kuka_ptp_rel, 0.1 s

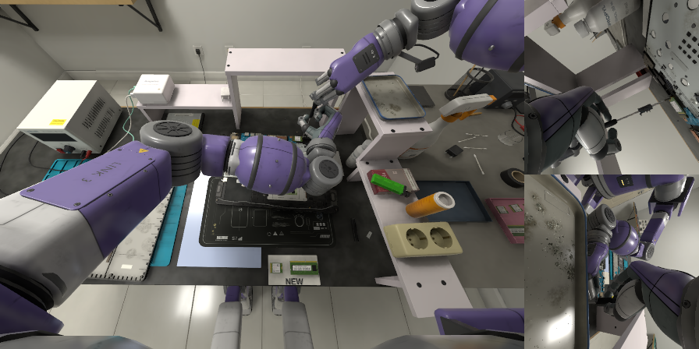R joints 127 52 -107 86 144 -63 -131, 540 -145 203, 42 41 -81, -71 70 -2, 5, tips 15 37 123, 24 59 125, 6 55 125, -10 43 56. L joints 90 -2 -104 89 -29 -86 20, 548 -135 141, 89 43 -11, -44 89 -9, 8, tips 18 -30 106, 18 -64 108, 6 -44 74, -10 -40 65. Torso joints 383. Base. Head 0 63. Camera 163 0 502, 46 0 -89, 0 -100 0

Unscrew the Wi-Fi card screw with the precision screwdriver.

R: PTP_REL {A1 -2.82, A2 -4.46, A3 4.61, A4 -7.47, A5 -2.57, A6 -10.10, A7 -6.06}
R: GRIP(0.0)
L: PTP_REL {A1 0.04, A2 0.03, A3 0.02, A4 0.08, A5 0.01, A6 -0.03, A7 -0.03}
L: GRIP(9.0)
